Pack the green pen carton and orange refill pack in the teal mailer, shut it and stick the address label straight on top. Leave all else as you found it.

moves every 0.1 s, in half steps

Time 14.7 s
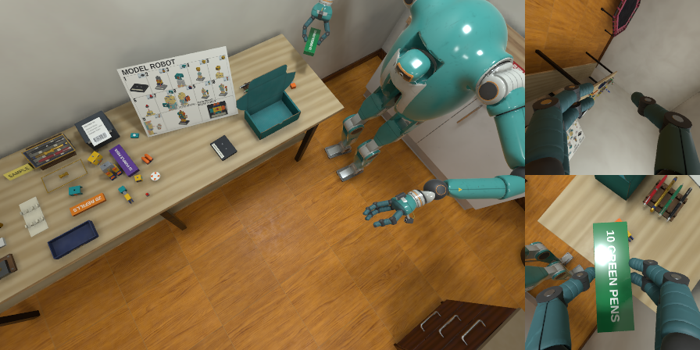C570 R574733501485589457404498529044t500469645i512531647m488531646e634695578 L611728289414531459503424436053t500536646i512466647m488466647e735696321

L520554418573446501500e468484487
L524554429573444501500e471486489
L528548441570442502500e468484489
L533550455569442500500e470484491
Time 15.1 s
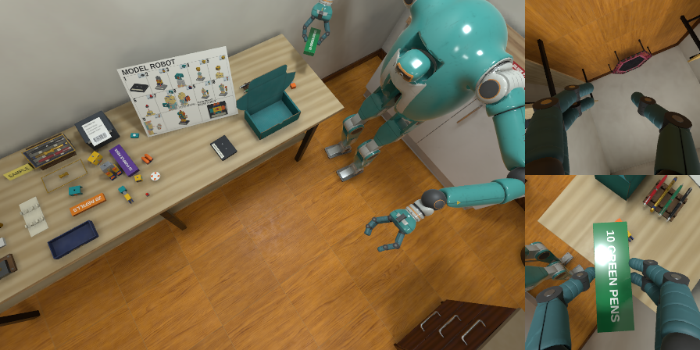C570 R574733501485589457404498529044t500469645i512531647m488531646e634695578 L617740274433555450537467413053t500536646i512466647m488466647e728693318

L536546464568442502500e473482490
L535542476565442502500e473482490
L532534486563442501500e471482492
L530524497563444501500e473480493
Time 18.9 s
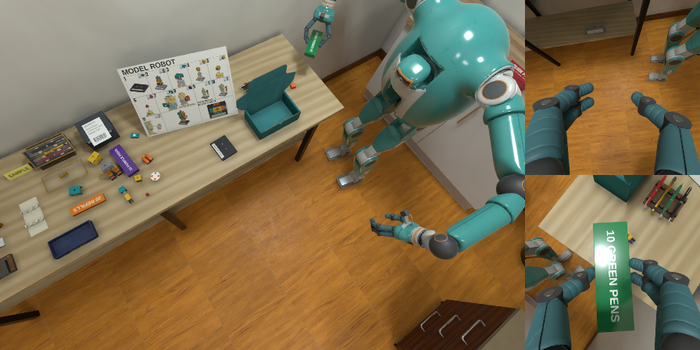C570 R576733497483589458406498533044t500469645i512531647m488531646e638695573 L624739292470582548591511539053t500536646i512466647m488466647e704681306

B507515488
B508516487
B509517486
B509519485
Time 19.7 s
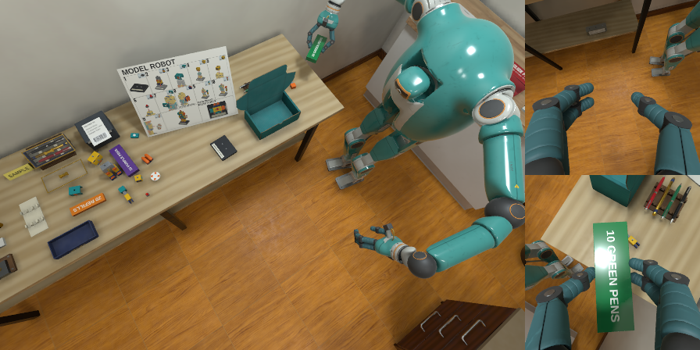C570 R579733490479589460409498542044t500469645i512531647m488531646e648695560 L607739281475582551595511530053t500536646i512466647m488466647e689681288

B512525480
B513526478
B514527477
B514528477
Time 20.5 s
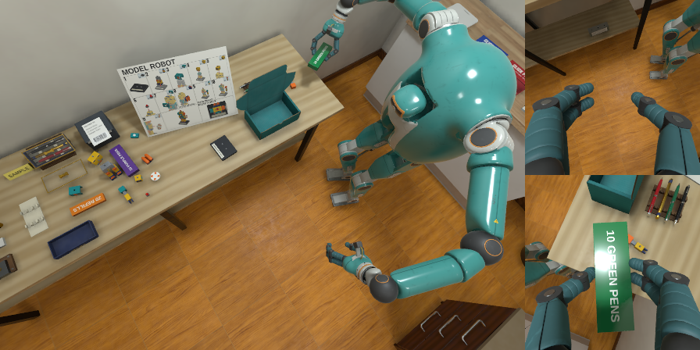C570 R582733478474589463416498554044t500469645i512531647m488531646e660695538 L580739268482582554598511516053t500536646i512466647m488466647e662681263

B517533473
B517533472
B518534471
B518535471
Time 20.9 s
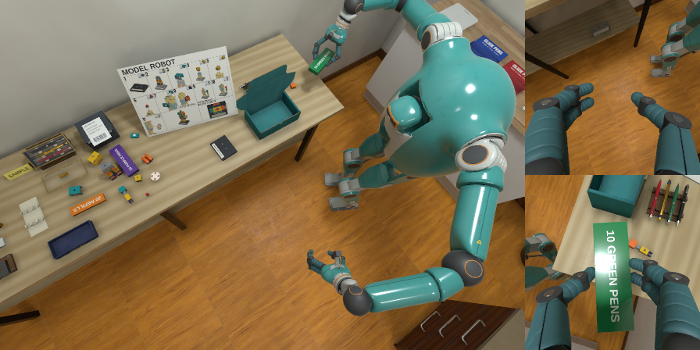C570 R583733471471589466421498561044t500469645i512531647m488531646e666695524 L563739261487582555599511508053t500536646i512466647m488466647e645681250

B518536470
B518536470
B519537469
B520537469
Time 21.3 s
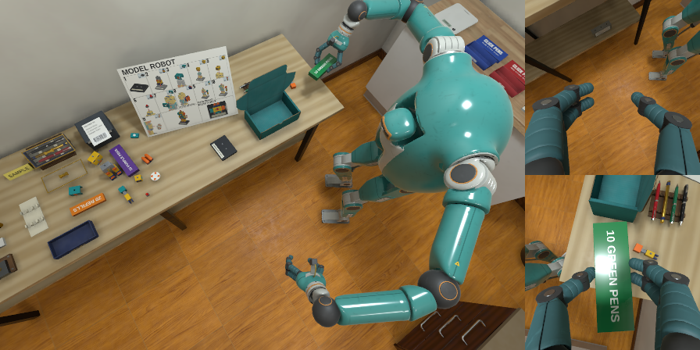C570 R584733463468589468427498568044t500469645i512531647m488531646e671695508 L545739256492582556599511498053t500536646i512466647m488466647e625681237

B520538468
B520538468
B520539468
B521540467
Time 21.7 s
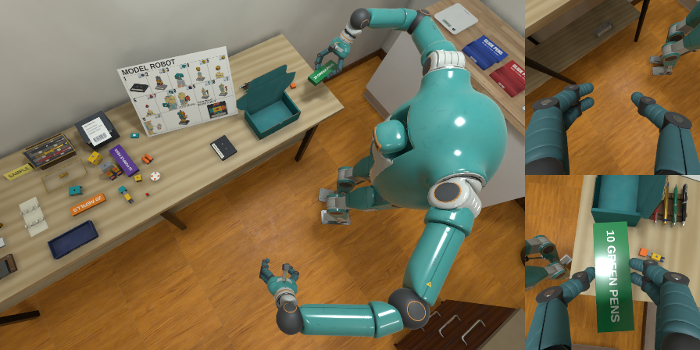C570 R583733455465589472434498575044t500469645i512531647m488531646e675695491 L524739253498582557599511489053t500536646i512466647m488466647e602681226

B520539467
B521540466
B521540466
B521541466
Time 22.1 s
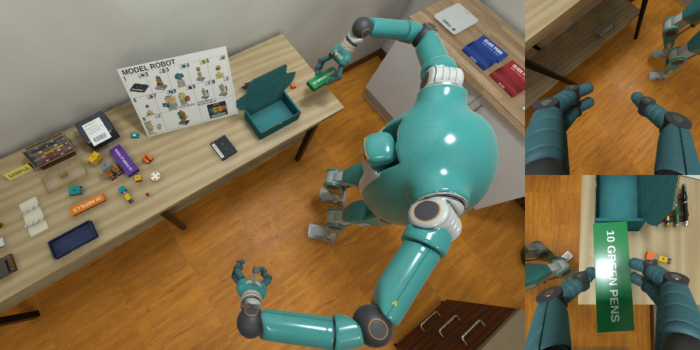C570 R582733446462589476442498582044t500469645i512531647m488531646e677695473 L502739251503582557597511479053t500536646i512466647m488466647e577681217

B521540466
B521540466
B521541466
B521540467
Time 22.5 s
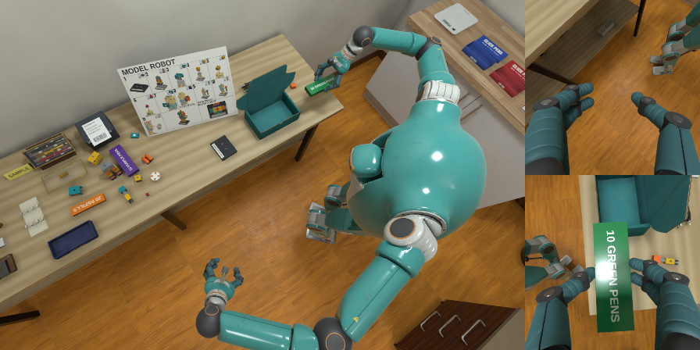C570 R580733438460589480451498587044t500469645i512531647m488531646e677695455 L481739252509582556594511469053t500536646i512466647m488466647e552681210

B521541466
B521541465
B521541465
B521540467
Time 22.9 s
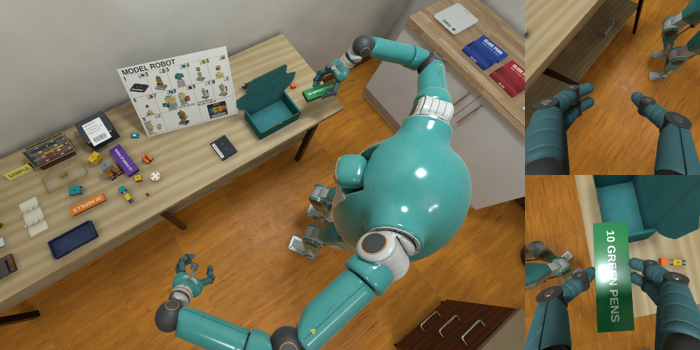C570 R577733429458589484460498592044t500469645i512531647m488531646e675695436 L459739255515582555591511459053t500536646i512466647m488466647e525681206

B521540467
B521540467
B521540466
B521540466
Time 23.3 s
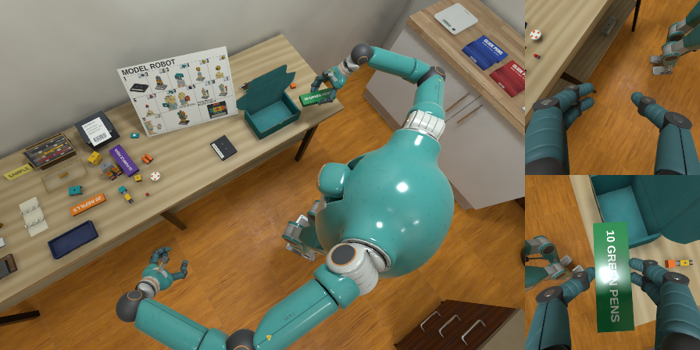C570 R573733422456589488470498595044t500469645i512531647m488531646e672695419 L438739260521582553586511450053t500536646i512466647m488466647e499681204

B520539467
B519538469
B519537469
B520537469
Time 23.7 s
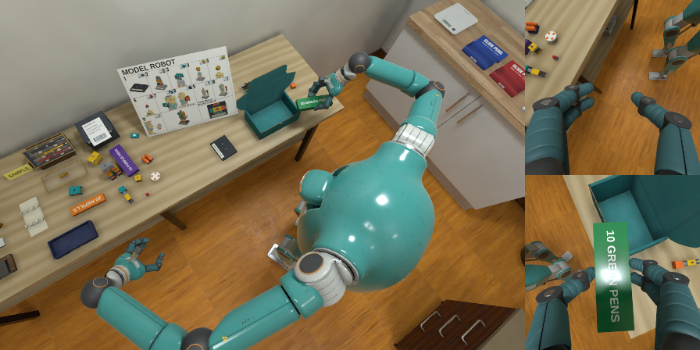C570 R569733415455589493479498598044t500469645i512531647m488531646e667695402 L419739267526582551581511442053t500536646i512466647m488466647e474681206

B519537469
B519536470
B518535470
B517534471
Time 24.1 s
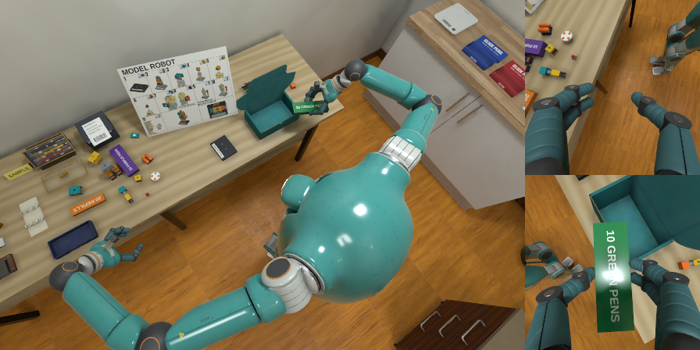C570 R564733409455589497488498599044t500469645i512531647m488531646e660695387 L401739275530582548575511435053t500536646i512466647m488466647e450681209

B517534472
B517533473
B517532473
B516531474
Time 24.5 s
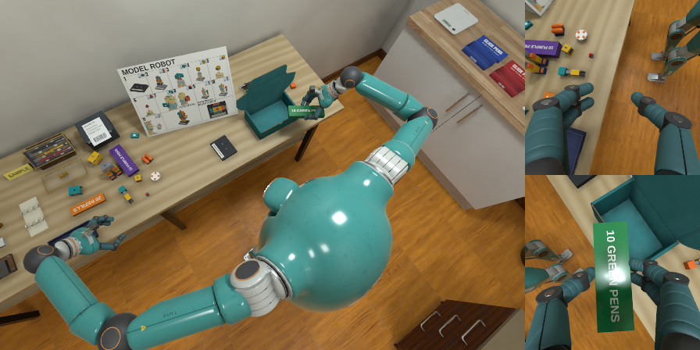C570 R559733403455589501497498600044t500469645i512531647m488531646e653695373 L386739284534582545569511429053t500536646i512466647m488466647e429681214

B515530475
B515529475
B514528476
B514528477
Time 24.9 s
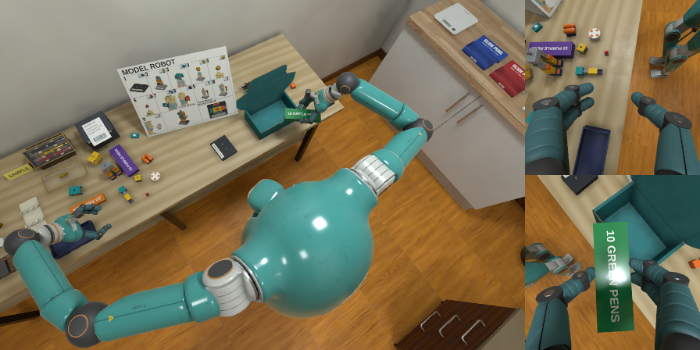C570 R555733399455589504504498600044t500469645i512531647m488531646e646695362 L373739293537582543564511424053t500536646i512466647m488466647e411681220

B514527478
B513525479
B512524480
B511523481
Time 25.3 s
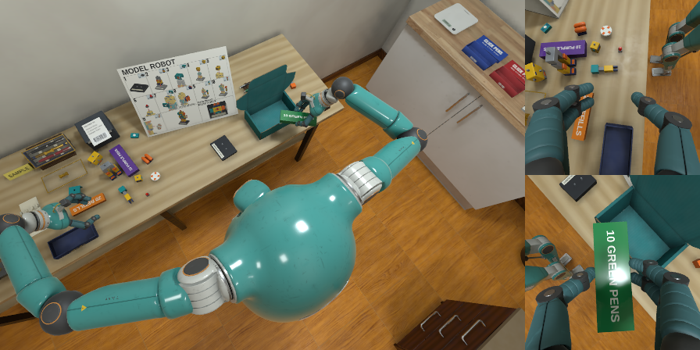C570 R551733396455589507510498599044t500469645i512531647m488531646e639695353 L363739301540582540559511420053t500536646i512466647m488466647e395681226

B511522482
Rt500510498m500491498 B510520483
B510519484
B509518485
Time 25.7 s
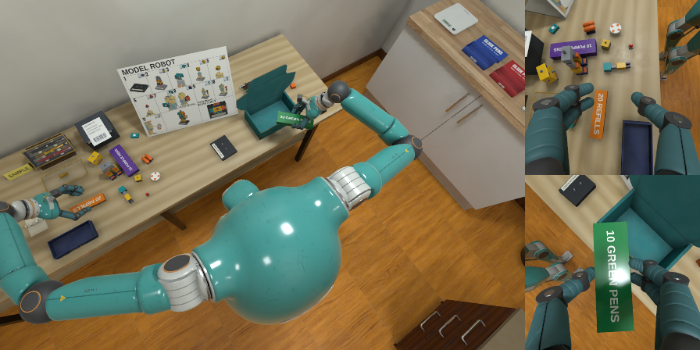C570 R548733393456589509515498599044t500469645i512531647m488531646e634695345 L355739309542582538555511417053t500536646i512466647m488466647e383681232

B508517486
B508516487
B507515488
B506513489
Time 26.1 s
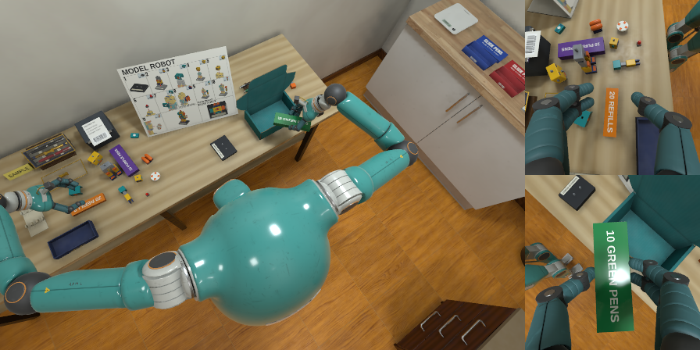C570 R545733391456589511519498598044t500469646i512530647m488531646e629695340 L349739314543582537552511415053t500536646i512466647m488466647e374681237

B506511490
B505510492
B504509493
B504507494
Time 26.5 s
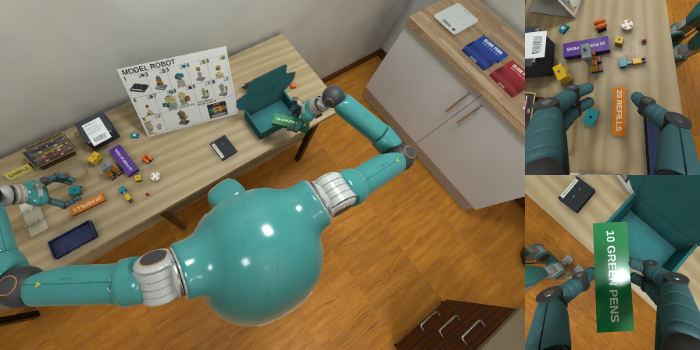C570 R543733390456589512522498598044t500469646i512530647m488531646e625695337 L345739318544582536549511414053t500536646i512466647m488466647e368681240

B503506495
B502505496
B502503497
hold
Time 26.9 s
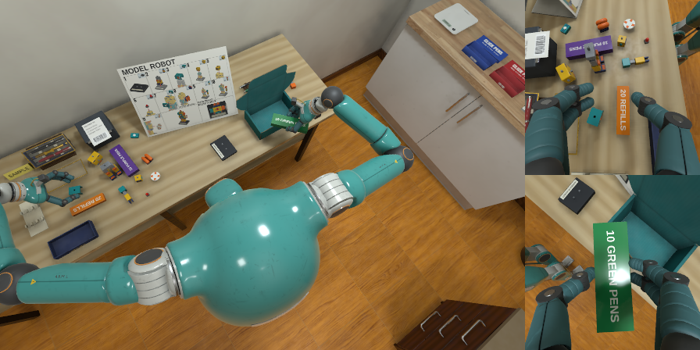C570 R542733390457589512523498597044t500469646i512530647m488531646e624695335 L344739320545582535549511413053t500536646i512466647m488466647e365681242

hold
hold
hold
hold
hold
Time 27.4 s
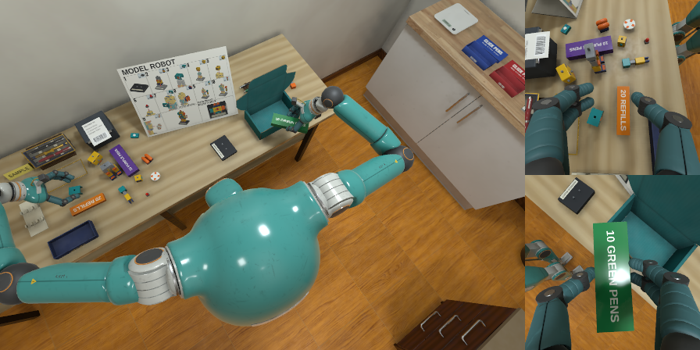C570 R542733390457589512523498597044t500469646i512530647m488531646e624695335 L344739320545582535549511413053t500536646i512466647m488466647e365681242

hold
L496514489
L489530478
L484546469500498500500
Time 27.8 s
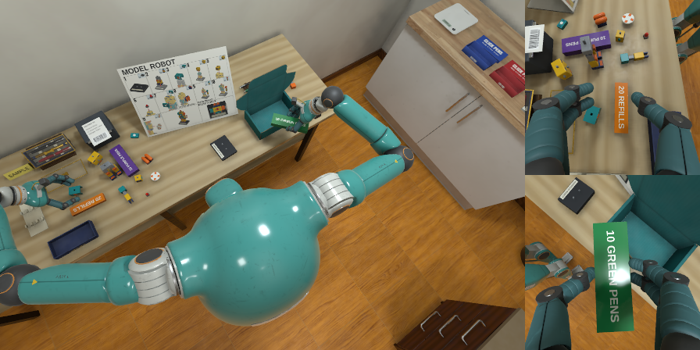C570 R543733390457589512523498597044t500469646i512530647m488531646e624695335 L342743317545582535549511413053t500536646i512466647m488466647e365682241

L482556465
L484564469500498500500
L489566478
L495560488
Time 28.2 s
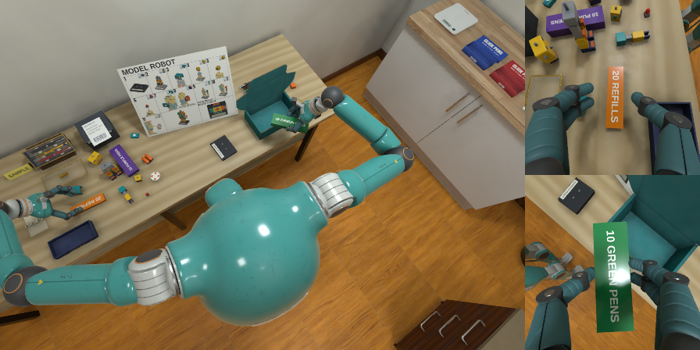C570 R543733390457589512523498597044t500469646i512530647m488531646e624695335 L340757311544582536550511414053t500536646i512466647m488466647e366688240

L498554493
L498540499
L500528500
L502514501
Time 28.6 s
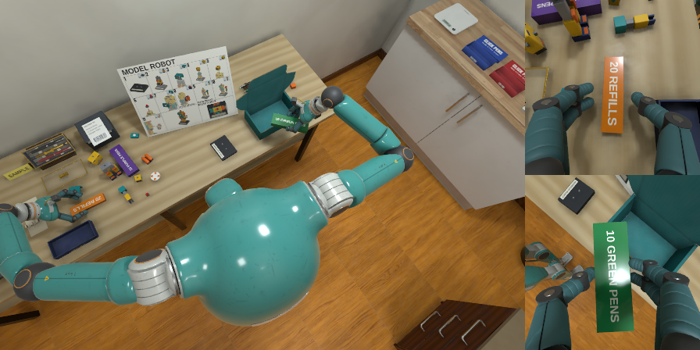C570 R542733390457589512523498597044t500469646i512530647m488531646e624695335 L339765310544582536550511414053t500536646i512466647m488466647e367693243

L500504500
hold
L500500500
hold
L500504500
L500510500
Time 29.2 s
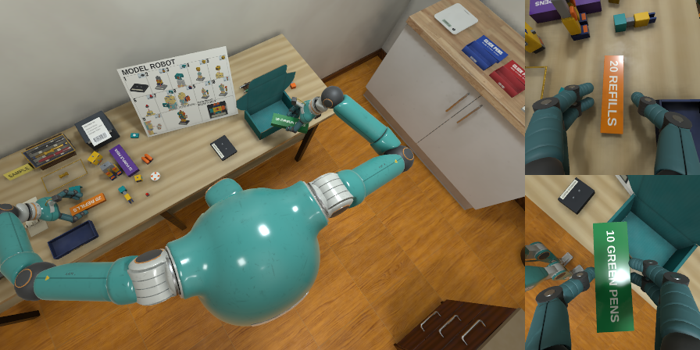C570 R543733390457589512523498597044t500469646i512530647m488531646e624695335 L339765310544582536550511414053t500536646i512466647m488466647e367694243

L501512498
L501512498
L500512500
L500512500
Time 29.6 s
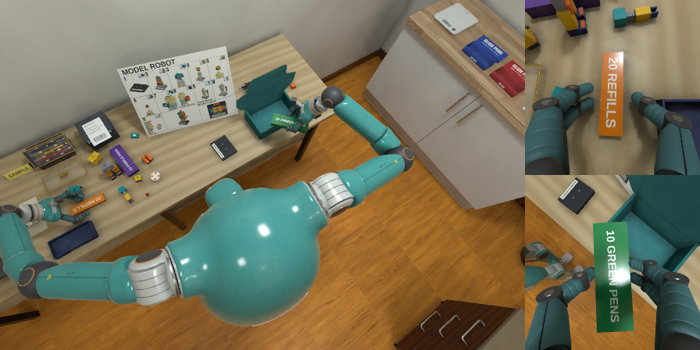C570 R543733390457589512523498597044t500469646i512530647m488531646e624695335 L340768310544582536550511414053t500536646i512466647m488466647e368695244

L500510500
L498510499
L500510500
L500500500
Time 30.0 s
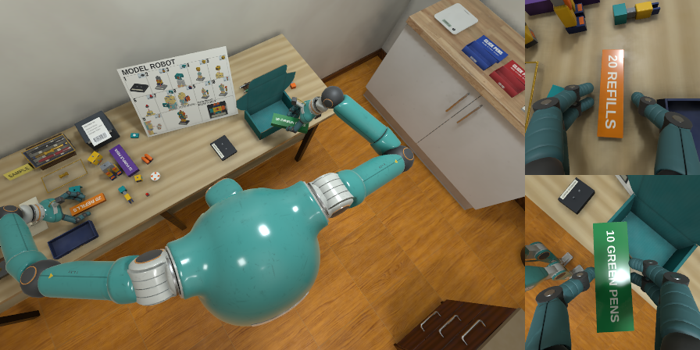C570 R543733390457589512523498597044t500469646i512530647m488531646e624695335 L339770310544582536550511414053t500536646i512466647m488466647e368697245

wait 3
Lt500500499
hold
Lt500499500i500501500m500501500
Lt500495500i500505500m500505500
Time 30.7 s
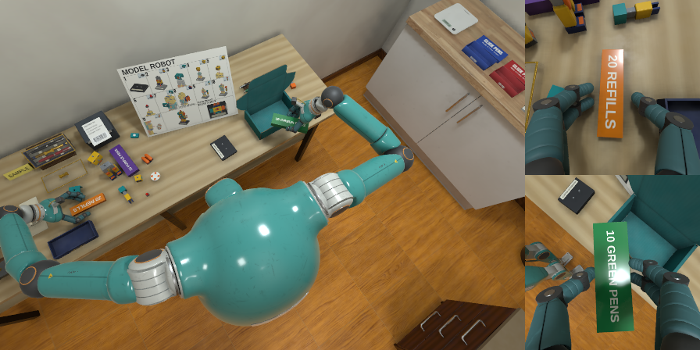C570 R542733390457589512523498597044t500469646i512530647m488531646e624695335 L339770310544582536550511414052t500535645i512466647m488466647e368696244

hold
Lt500495500i500505500m500505500
Lt500495500i500505500m500505500
Lt500495500i500505500m500505500
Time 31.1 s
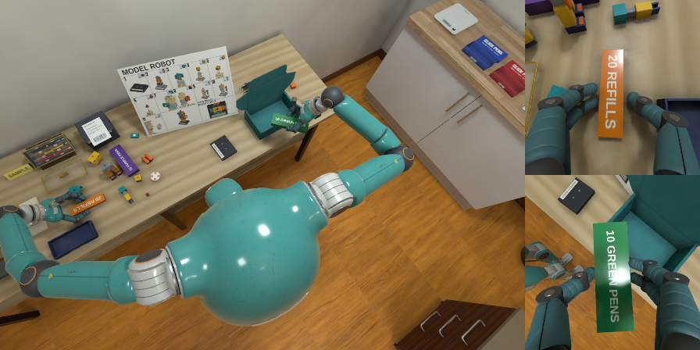C570 R543733390457589512523498597044t500469646i512530647m488531646e624695335 L339769310544582536550511414039t500529645i512472647m488472647e368696244

Lt500495500i500505500m500505500
Lt500495500i500505500m500505500
Lt500495500i500505500m500505500
Lt500500501i500505500m500502500
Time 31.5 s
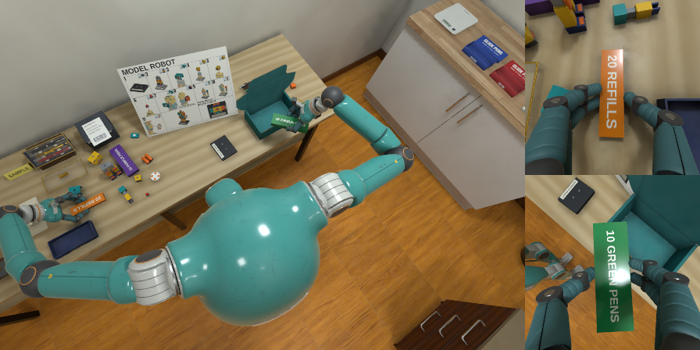C570 R543733390457589512523498597044t500469646i512530647m488531646e624695335 L339769310544582536550511414030t500524646i512478647m488475647e368696244

Lt500501500i500505500m500501500
Li500505500
Li500505500
Lt500496499i500502499m500503499
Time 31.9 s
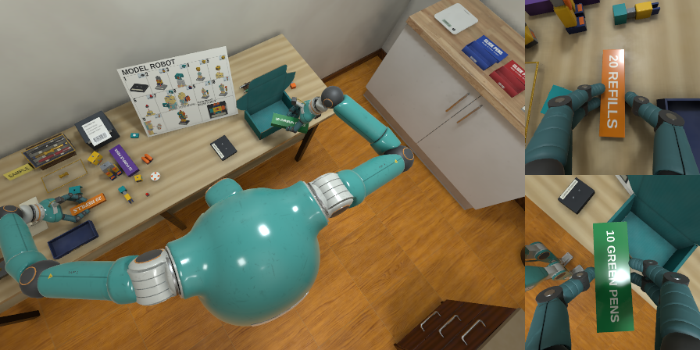C570 R543733390457589512523498597044t500469646i512530647m488531646e624695335 L339769310544582536550511414030t500526646i512482647m488475647e368696244

Lt500492498i500504498m500506498
Lt500488497i500507497m500509498
Lt500492498m500507499
hold
Lm500506498
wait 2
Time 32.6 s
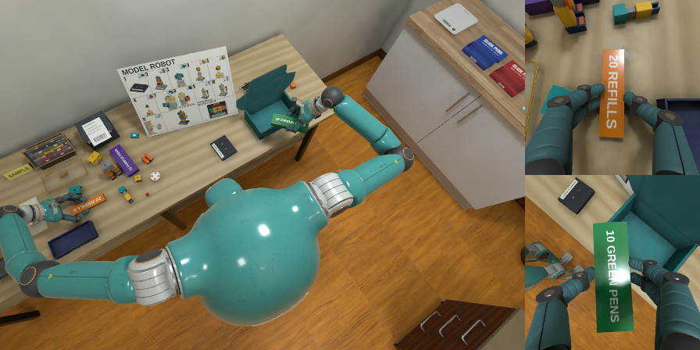C570 R543733390457589512523498597044t500469646i512530647m488531646e624695335 L339769310544582536550511414027t500524645i512481647m488477647e368696244

R494492501500498500500 L500486500
R488482498500494500500 L500468500
R481472498500492500500 L500448500
R476466498500490500500 L502436501
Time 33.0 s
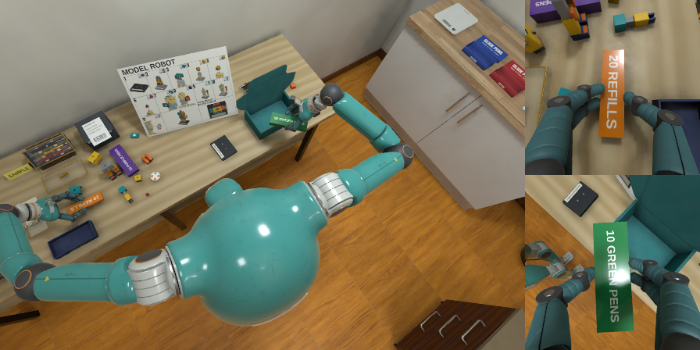C570 R540729390456589511519498598044t500469646i512530647m488531646e623693338 L339763310544582536550511414027t500524645i512481647m488477647e367693242

R471462497500488500500 L510428503
R468458497500486500500 L524426509
R466458500500486500500 L544434516
R463460504499486502500 L564444527
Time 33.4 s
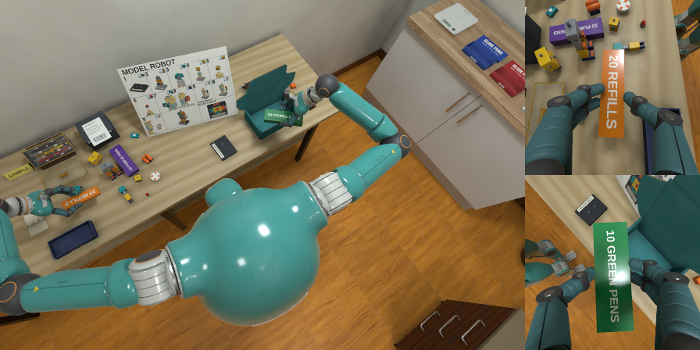C570 R533721389456589506509498600044t500469646i512530647m488531646e619689345 L345748312544583536550511414027t500524645i512481647m488477647e366684235

R457462511499484502500 L580454535500502500500e499460479
R451464519500482500500 L592460542e499466489
R444466524500482500500 L593468551e497482503
R440468529500482500500 L594474559501502498500e497498516
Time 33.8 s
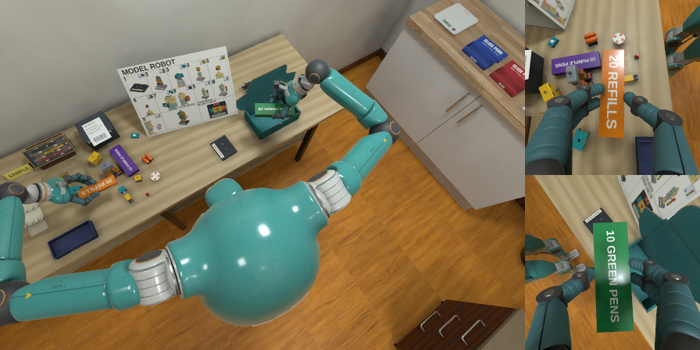C570 R523713392455589500497498600044t500469646i512530647m488531646e610687357 L364739321544583535549511414027t500524645i512481647m488477647e366677233

R439468530500482500500 L592482568e495512537
R441466531502482501500 L587484574500502500500e496520549
R442470530502482501500 L585490576e497526560
R441470531502482501500 L584488577501502498500e499526567
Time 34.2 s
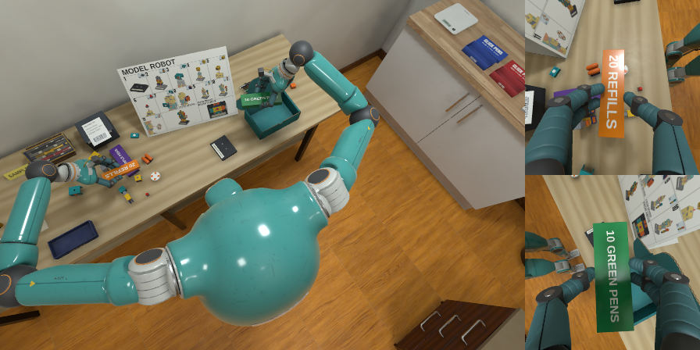C570 R510706399455589494483498598044t500469646i512530647m488531646e594687369 L383736337545583534548510413027t500524645i512481647m488477647e365681243

R441472531500482500500 L583488579501502498500e503524572
R439476533499484502500 L584490580
R443482538500486500500 L579494580500502500500
R444490542502486501500 L573498584
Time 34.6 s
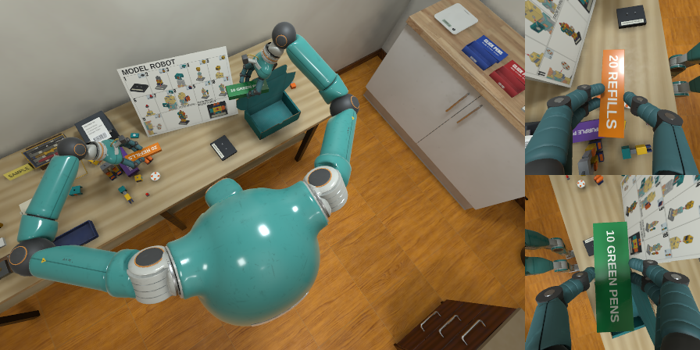C570 R497701406456589488470499595044t500469646i512530647m488531646e577684377 L401734354546583533546510412027t500524645i512481647m488477647e367686260

R443494544502486501500 L567506589
R443496544500486500500 L563512591502502501500
R446496544500488500500 L558512590
R454498540502490501500 L548512581t500491497i500509497m500507498
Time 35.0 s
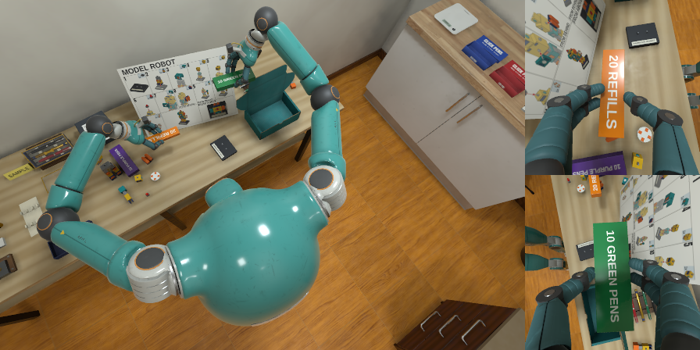C570 R485700416458589483460499592044t500469646i512530647m488531646e560680381 L416736374546583533545510411027t500524645i512481647m488477647e374691281

R465498530502492501500 L538512565501500498500t500490497m500508498
R475498521502494501500 L526508544t500489497i500510497
R485500511 L515504523t500491497i500509497m500507498
L505502507t500493498i500508498m500506499
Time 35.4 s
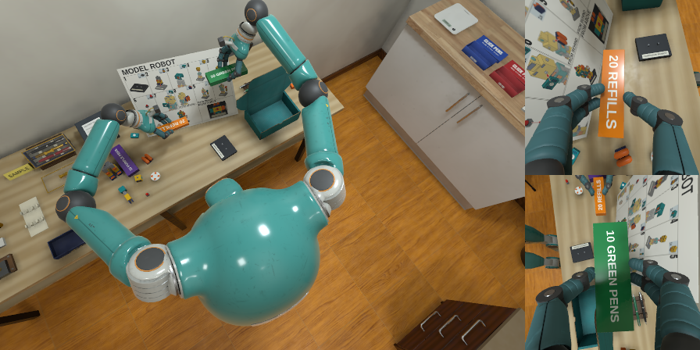C570 R479700421458589481456498590044t500469646i512530647m488531646e551677382 L422737384547582533545510411027t500523645i512481647m488477647e381693291

R500500500501500498500 Li500508497
hold
hold
hold
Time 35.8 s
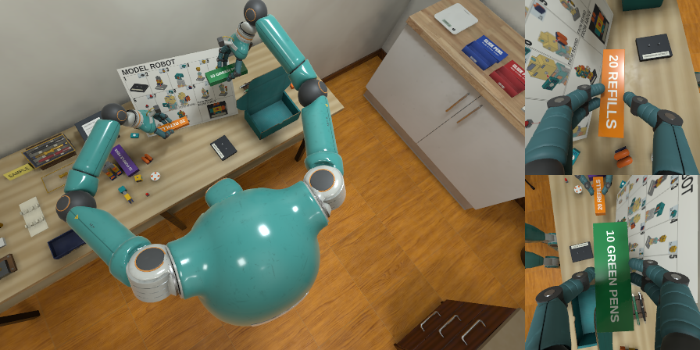C570 R479700421459589482456498590044t500469646i512530647m488531646e551676382 L422738384546582533545510411027t500524645i512481647m488477647e381693291

B499498500
B498496501
B497493501
B496489502
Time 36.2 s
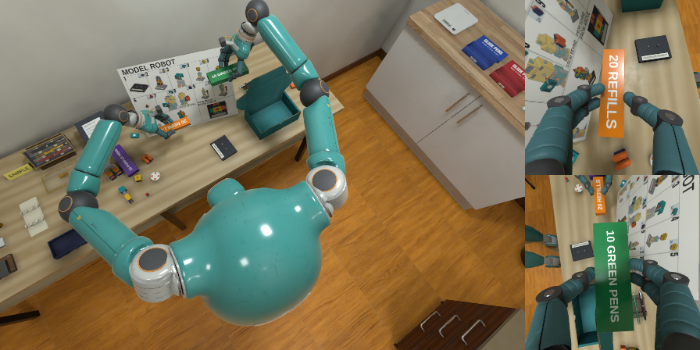C570 R481700421459589482456498590044t500469646i512530647m488531646e552677382 L424738384546582533545510411027t500524645i512481647m488477647e382693291

B495486502
B493483503
B492480503
B491477504
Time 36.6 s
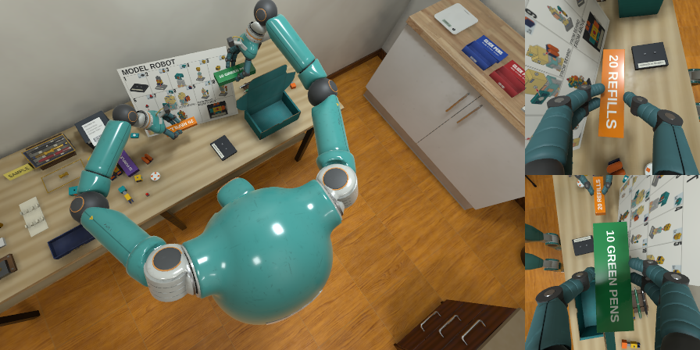C570 R488700421459589481455498589044t500469646i512530647m488531646e559677383 L431738384546582534546510412027t500524645i512481647m488477647e390693291

B490475504
B489473505
B488471505
B487469505
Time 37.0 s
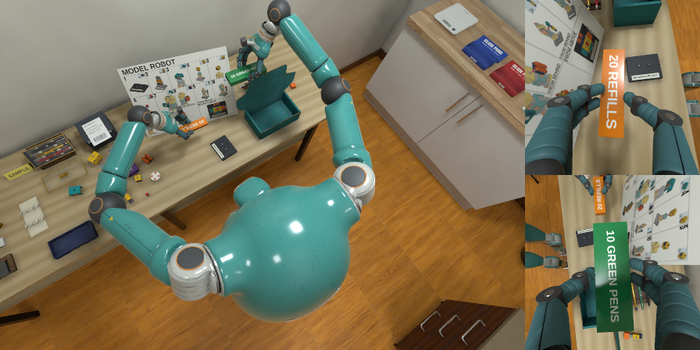C570 R499700422459589481453498588044t500469646i512530647m488531646e570677385 L442738384546582534547510412027t500524645i512481647m488477647e402693290

B487467505
B486465506
B486463506
B485462506
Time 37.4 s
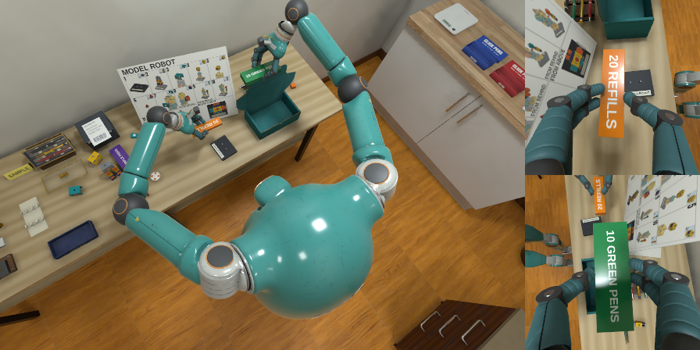C570 R513700424460589480452498588044t500469646i512530647m488531646e585677388 L457738384545582535549510413027t500524645i512481647m488477647e418693290

B485462507
B484461507
B484461507
B484461506
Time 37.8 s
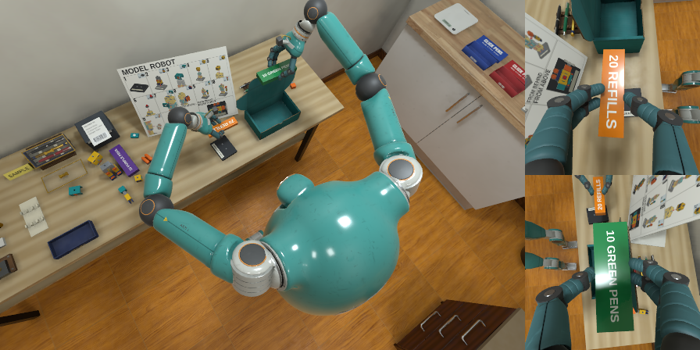C570 R528700425460589479450498587044t500469646i512530647m488531646e600677391 L473738385544582536550510414027t500524645i512481647m488477647e436693290

B485460506
B485461506
B485461507
B485462507
